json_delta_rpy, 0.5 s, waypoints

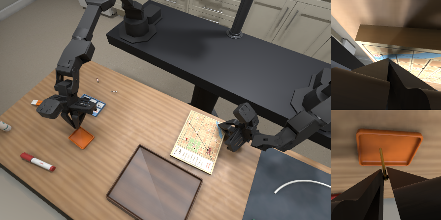R 667 -264 62, 50 15 -86, -34 94 -3, 5. L 371 161 30, -18 -75 -63, 97 -22 -1, 0. Camera 704 138 610, -42 -27 -87, -54 84 -1

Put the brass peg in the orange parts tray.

{"right": {"position": {"x": 12.5, "y": 11.7, "z": -27.0}, "rotation": {"roll": -0.4, "pitch": 1.2, "yaw": 0.5}, "grip": 0.07}, "left": {"rotation": {"roll": 0.0, "pitch": -0.1, "yaw": -0.1}}}
